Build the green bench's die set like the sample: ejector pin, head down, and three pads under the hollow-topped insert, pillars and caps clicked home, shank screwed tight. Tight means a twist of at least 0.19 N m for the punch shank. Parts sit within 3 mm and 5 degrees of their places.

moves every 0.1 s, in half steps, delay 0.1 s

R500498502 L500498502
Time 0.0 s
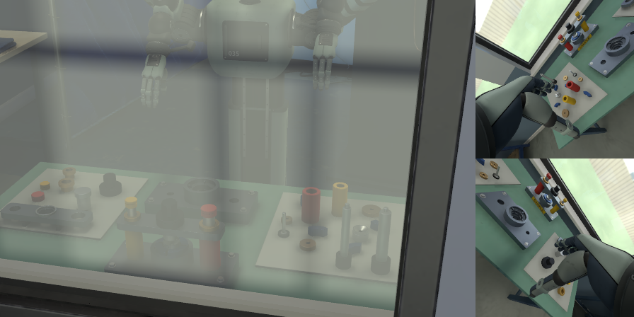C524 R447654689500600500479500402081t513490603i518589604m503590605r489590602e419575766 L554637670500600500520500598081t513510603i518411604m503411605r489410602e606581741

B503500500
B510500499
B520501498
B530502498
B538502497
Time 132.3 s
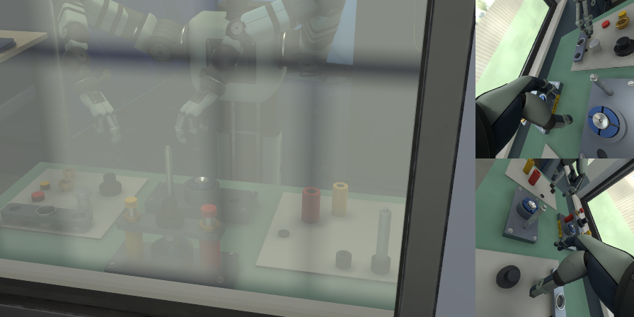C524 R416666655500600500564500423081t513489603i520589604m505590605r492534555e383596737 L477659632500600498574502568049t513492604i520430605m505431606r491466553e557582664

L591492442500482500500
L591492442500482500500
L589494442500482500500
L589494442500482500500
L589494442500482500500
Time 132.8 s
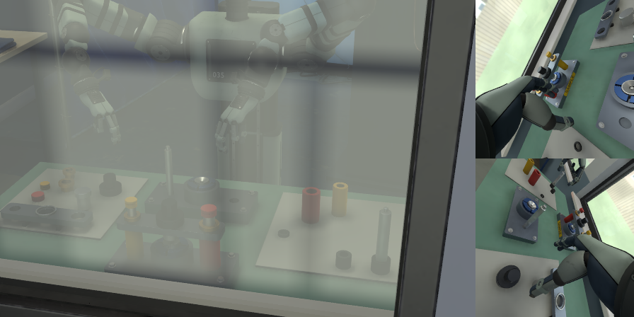C524 R416666655500600500564500423081t513489603i520589604m505590605r492534555e383597737 L503658615500600499561501579054t513494604i520428605m505428605r491466556e577586666

L589496442500482500500
L589498442500482500500e536522503
L589498442500482500500e532522501
L589498442500482500500e524518499
L589500442500482498500e518516501
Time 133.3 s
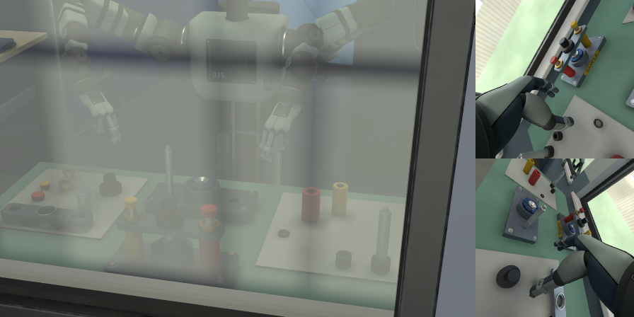C524 R416666655500600500564500423081t513489603i520589604m505590605r492534555e383596737 L525657601500600499548501588054t513494604i520428605m505428605r491466556e586590668

L589500444500482498500
L589500444500482500500
L589500444498484500500
L587502444498486500500
L587504444500486500500
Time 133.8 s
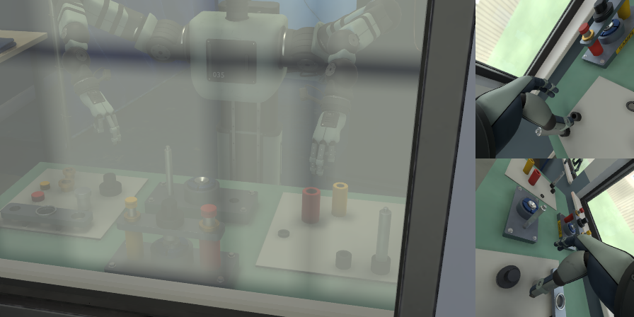C524 R416666655500600500564500423081t513489603i520589604m505590605r492534555e383596737 L549658585500600500533500594054t513494604i520428605m505428605r491466556e590594667

L585506444500488500500
L580508447498490500500
L573510454498494500500
L560510462
L544512472
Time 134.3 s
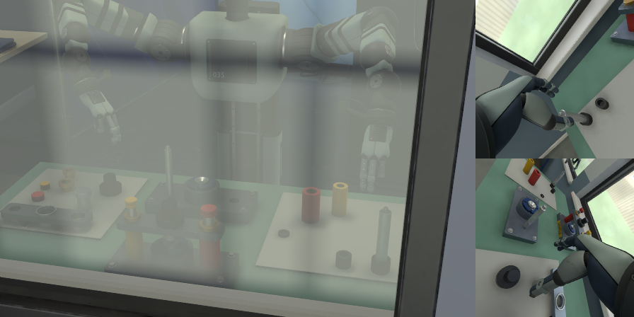C524 R416666655500600500564500423081t513489603i520589604m505590605r492534555e383596737 L573660569500600500524500597054t513494604i520428605m505428605r491466556e586601661

L529514484
L515514494500498500500
L506510499
L500504502
hold
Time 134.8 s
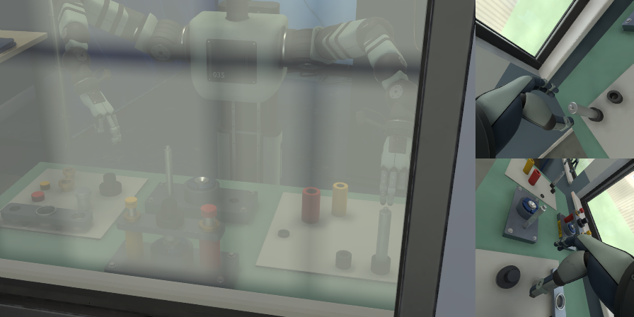C524 R416666655500600500564500423081t513489603i520589604m505590605r492534555e383596737 L579664565500600500523500597054t513494604i520428605m505428605r491466556e584605659

L499500504
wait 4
L499498504
L497498504
hold
hold
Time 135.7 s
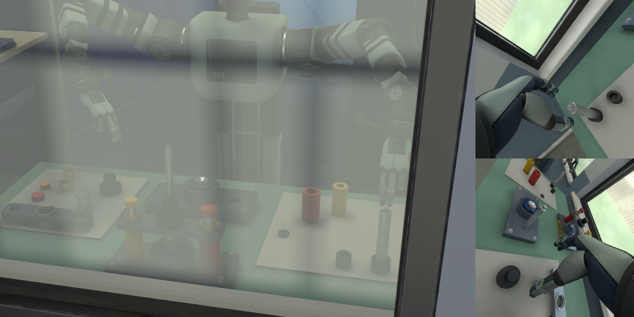C524 R416666655500600500564500423081t513489603i520589604m505590605r492534555e383596737 L578664565500600500523500597054t513494604i520428605m505428605r491466556e584605659

hold
L502518502t500495500i500504500m500504500
L502536502t500494500i500505500m500505500
L502542502t500494500i500505500m500505500
L500538502500502500500t500495500i500505500m500505500
L502532502t500496500i500505500m500505500
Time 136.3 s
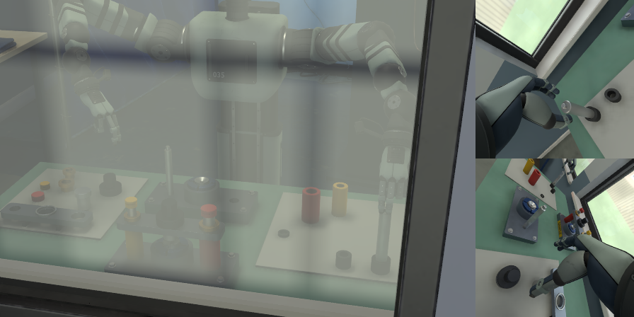C524 R416666655500600500564500423081t513489603i520589604m505590605r492534555e383596737 L579670565500600500523500597044t513489604i520432605m505432606r491466556e585607658

L500522502500500500500t500496500i500505500m500505500
L499514504t500496500i500505500m500505500
L499508504i500505500m500506500
Lt500496500i500505500m500506500
L500500502i500505500m500506500
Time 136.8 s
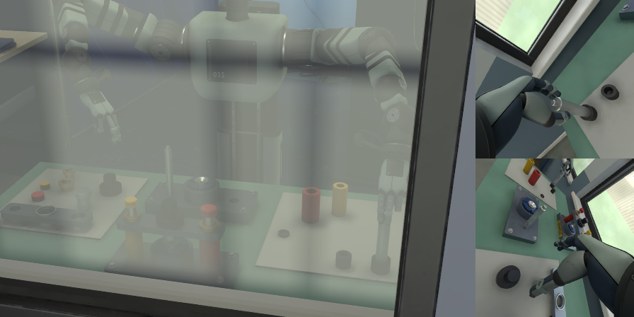C524 R416666655500600500564500423081t513489603i520589604m505590605r492534555e383596737 L579677565500600501523499597029t513483604i520441605m505441606r491466556e585610657

Lt500496500i500505500m500506500
Lt500496500i500505500m500506500
Lt500496500i500505500m500501499
Lt500501500i500505500m500500499
Lt500495499i500502499m500504498
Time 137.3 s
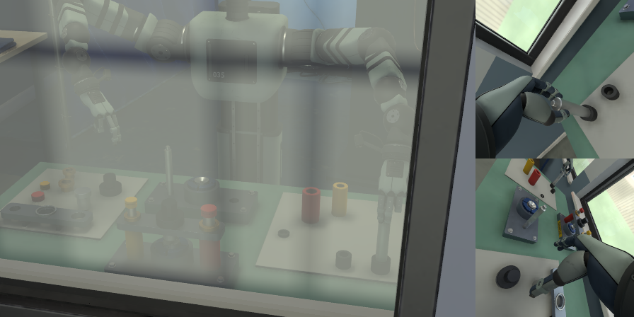C524 R416666655500600500564500423081t513489603i520589604m505590605r492534555e383596737 L579677565500600501523499597021t513480605i520447606m505446606r491466556e585611657

Lt501487497i499505498m500509498r500500498
Lt501483496i499505498m500509498
Lt501485496i499506498m500508497r500500497
Lt501484496i499507498m499509497
Lm499509496r500500498
Lr500500498
Lt501484495m500509496r500500498
Lt501483495i499508497r500500498
L501492504m500510496r500499498
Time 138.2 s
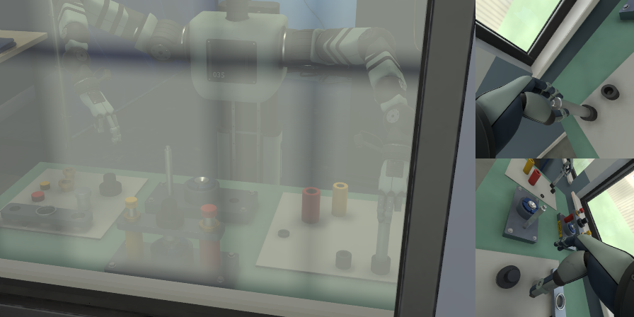C524 R416666655500600500564500423081t513489603i520589604m505590605r492534555e383596737 L579677565500600501523499597018t513478605i520448605m505448606r491466551e585611657

L499482504t501482495r500499498
L499466504t501481494i498508497r500499498
L495448505t501479493i498509497m499512495
L481434519500504500500r500499499
L465436535500508500500r500499499e511466520
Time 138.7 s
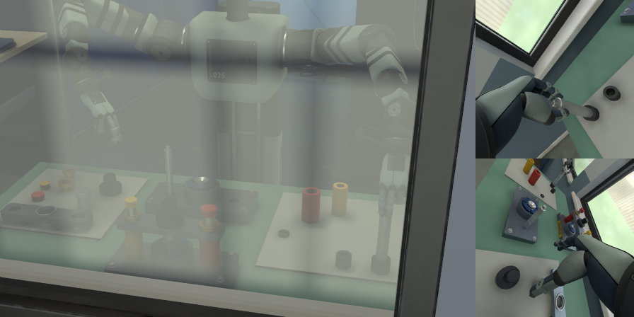C524 R416666655500600500564500423081t513489603i520589604m505590605r492534555e383596737 L579672565500600501523499597018t513478604i520448605m505448606r491465548e585608658

L446450555500512500500
L429468569500516500500
L422478576500520500500
L420482575500522500500
L418484575500524500500
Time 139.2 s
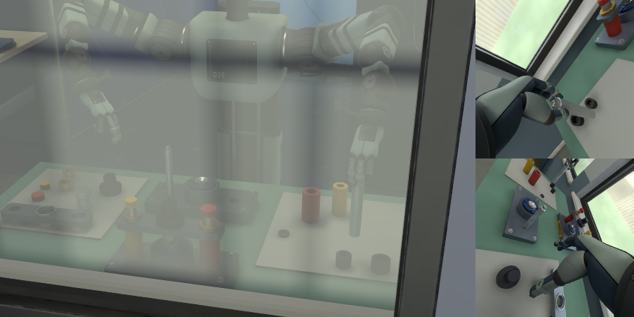C524 R416666655500600500564500423081t513489603i520589604m505590605r492534555e383596737 L561661581500600500538500593017t513478604i520448605m504448606r491464547e594598668

L418488575500524500500
L420490575502524500500
L420490575502526500500
L418492575500526500500
L418494575500526500500e492494499
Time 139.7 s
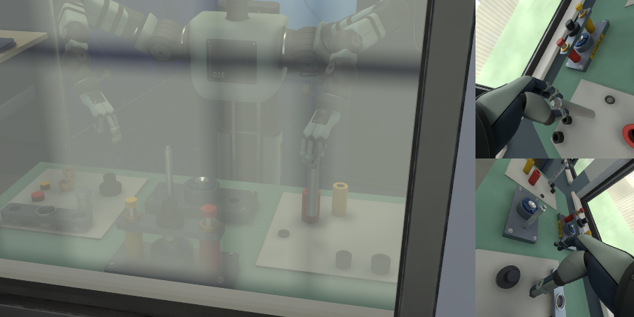C524 R416666655500600500564500423081t513489603i520589604m505590605r492534555e383596737 L539659600501600500558500581017t513478604i520448605m504448606r491464547e595593673

L418494575500524500500
L420496575502524500500
L418498577502522502500
L420502575500520502500
L427504570500518500500
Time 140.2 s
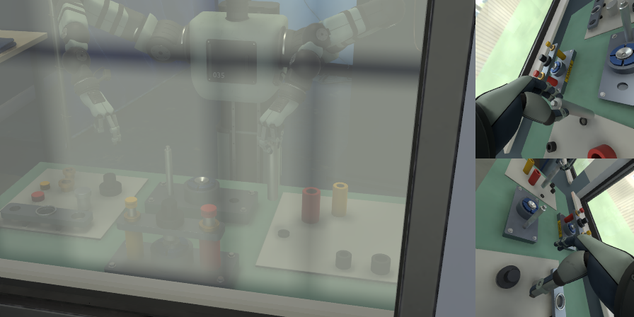C524 R416666655500600500564500423081t513489603i520589604m505590605r492534555e383596737 L516659620500600500574500567017t513478604i520448605m504448606r491464547e590590671

L435504561500514500500
L446508553500508500500
L456510542
L471514530
L483516520
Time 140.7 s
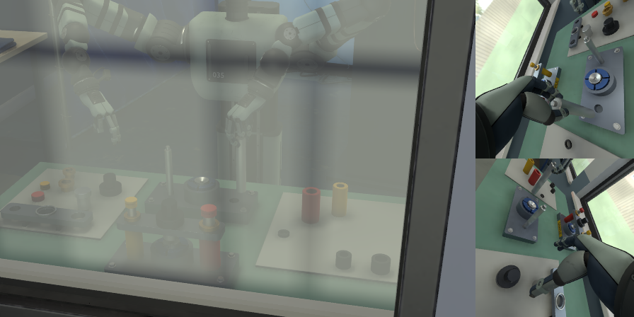C524 R416666655500600500564500423081t513489603i520589604m505590605r492534555e383596737 L502662633501600500580500560017t513478604i520448605m504448606r491464547e582586668

L495514509
L501510504
L504506503
L502502502
hold
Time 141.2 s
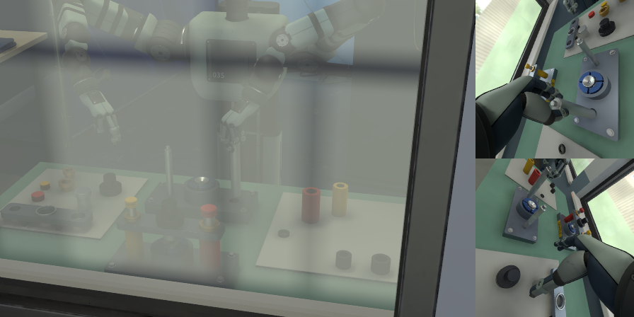C524 R416666655500600500564500423081t513489603i520589604m505590605r492534555e383597737 L499666635500600500580500560017t513478604i520448605m504448606r491464547e579587666

hold
Lt500480493m501512494
hold
hold
hold
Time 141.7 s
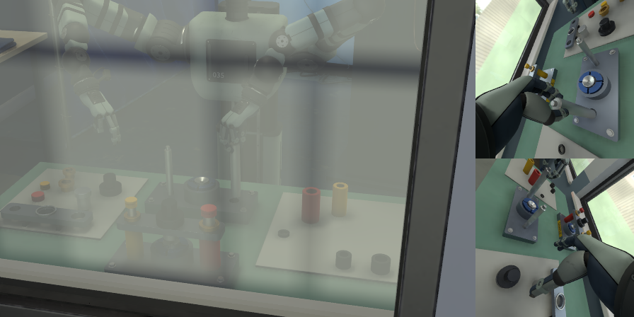C524 R416666655500600500564500423081t513489603i520589604m505590605r492534555e383597737 L499667635500600500580500560018t512478604i520449605m506447606r491464547e579587666

hold
L504494503
hold
hold
hold
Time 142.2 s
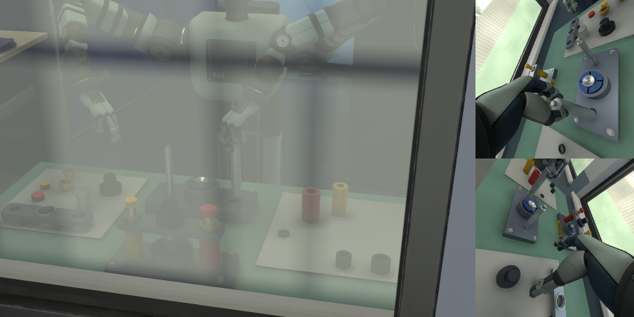C524 R416666655500600500564500423081t513489603i520589604m505590605r492534555e383597737 L500666635500600500580500560018t512478604i520449605m506447606r491464547e579587666

L500496502500502502500e503510492
L497498504495502503500
L497502504495500503500t502479493
L499504504
L499504504
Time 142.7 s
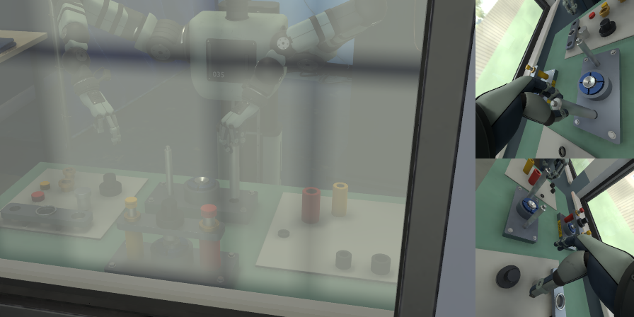C524 R416666655500600500564500423081t513489603i520589604m505590605r492534555e383596737 L499667635499600498580502560018t512478604i520449605m506447606r491464547e580589665

L502506502
L502506502
L502506502
L502506502t503479493
L504506503
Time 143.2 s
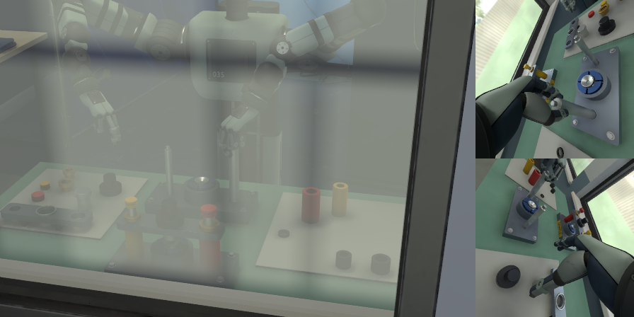C524 R416666655500600500564500423081t513489603i520589604m505590605r492534555e383596737 L499670635499600498580502560018t512478604i520449605m506447606r491464547e579590664

L502502502
L502500502
L502498502
hold
hold
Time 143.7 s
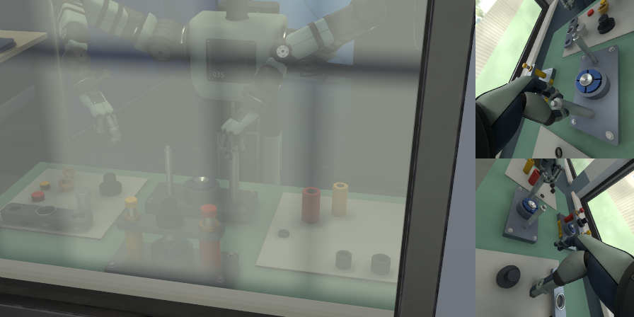C524 R416666655500600500564500423081t513489603i520589604m505590605r492534555e383596737 L499672635499600498580502560018t513478604i520449605m506448606r491464547e579591663

L502502502t503477492i498510497m498513494
L502508502t503475491i498511496m498514493
L502510502
L502510502
L502508502
L502506502
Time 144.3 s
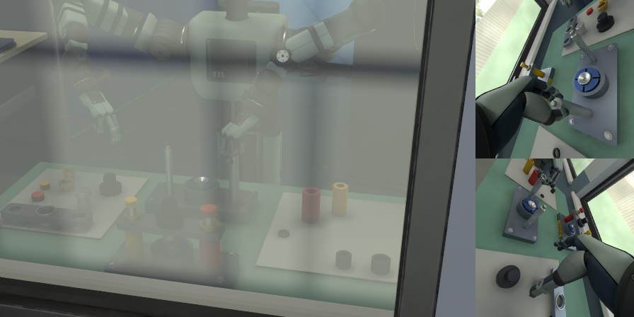C524 R416666655500600500564500423081t513489603i520589604m505590605r492534555e383596737 L499675635499600498580502560017t514478604i520449605m504448606r491464547e579592662

L504508503
L504510503
L504512503
hold
hold
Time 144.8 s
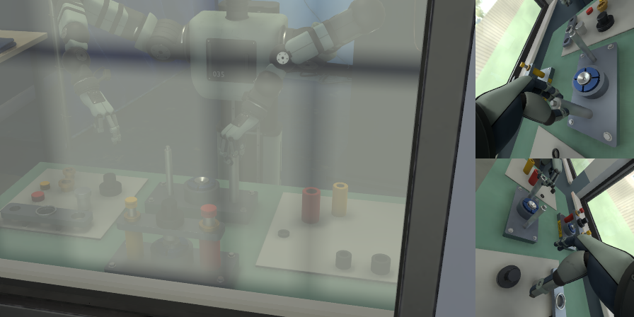C524 R416666655500600500564500423081t513489603i520589604m505590605r492534555e383596737 L498675635498600497580503560017t514478604i520449605m504449605r491464547e579593662

hold
L504504503
L504498503
L504492503
L504488503t501475491
L502488502
L502488502
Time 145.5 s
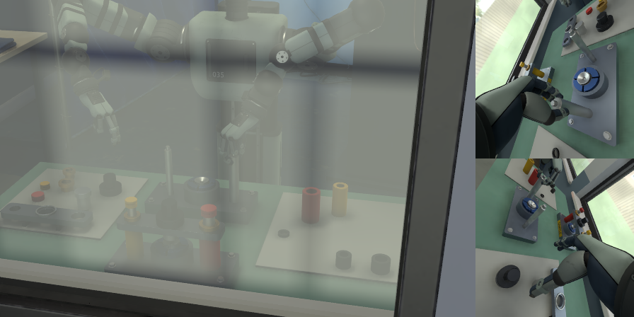C524 R416667655500600500564500423081t513489603i520589604m505590605r492534555e383596737 L499675635499600498580502560017t514478604i520449605m504448606r491464547e579592662

hold
L502488502
Lt500475491i497512495
hold
L502492502t500481494i498510497m500510496
L502490500t500493499i500504499m501504499
Lt501500500i501500500m501500500
L502490502t500500499i501499500m500499500
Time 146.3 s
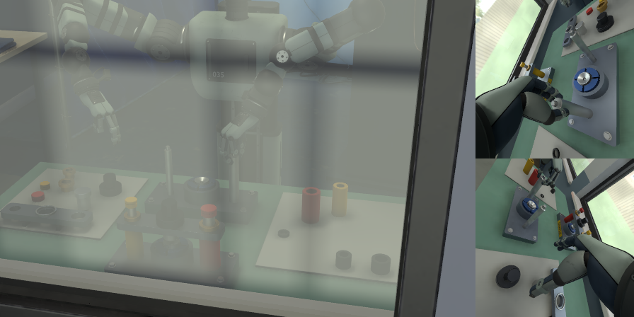C524 R416666655500600500564500423081t513489603i520589604m505590605r492534555e383596737 L499674635498600498580503560019t514479605i520448606m504448606r491464547e579592663

Lt500500499
L504496503i500499499m499499499
L504494503t500502500i500497500m500497499
L504484503t499505500i500493500m500492499r500501502
L504474503t499508500i500490500m501490500r500502505
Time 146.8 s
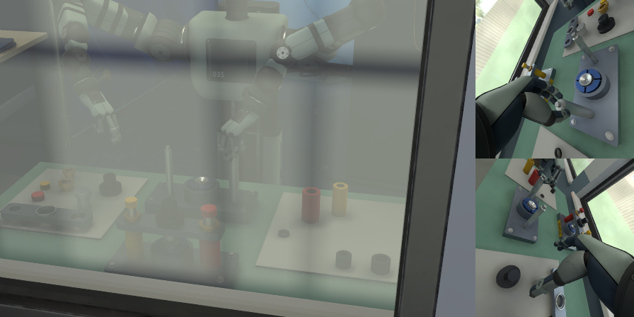C524 R416666655500600500564500423081t513489603i520589604m505590605r492534555e383596737 L499672635499600498580503560024t514481604i521445605m504445605r491464547e579590664

L508456501500498500500t499509500i499489500m501489500r500502506
L520448501500494500500t499509500i499489500m501489500r500501505
L553464498500486500500t499510500i500489500m501489500r500500504
L584488492500478500500i500491500m501492500e566514532
L601504488500472498500t500504500i500495500e572526533
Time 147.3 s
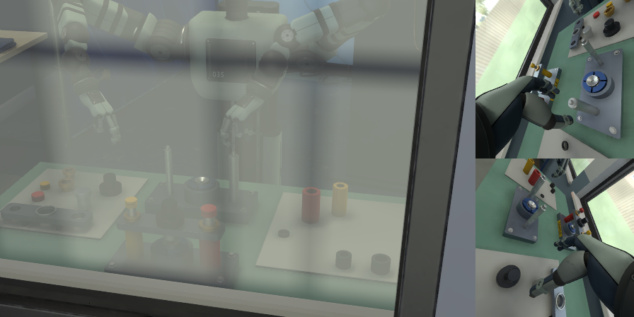C524 R416666655500600500564500423081t513489603i520589604m505590605r492534555e383596737 L504663635499600497577503564052t513493604i520429605m505429605r491466554e585587669

L603512489502470498500
L598516490502468498500
L594520489500466498500
L594524489500464500500
L594526491502466500500
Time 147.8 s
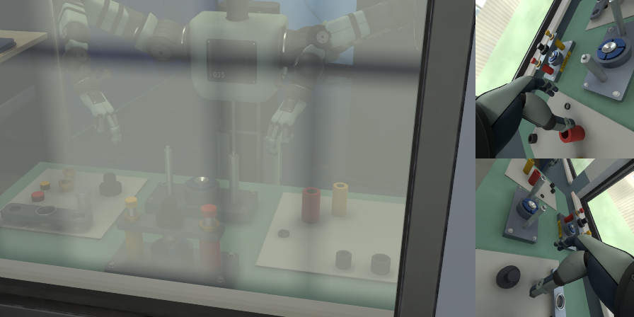C524 R416666655500600500564500423081t513489603i520589604m505590605r492534555e383596737 L530666632500600498556501583060t513497604i520425605m506425605r491466555e603595679

L594528491502468498500
L594530489500470498500
L588534491500472498500
L578534493500478500500e536580529
L561532495500486500500e527576524
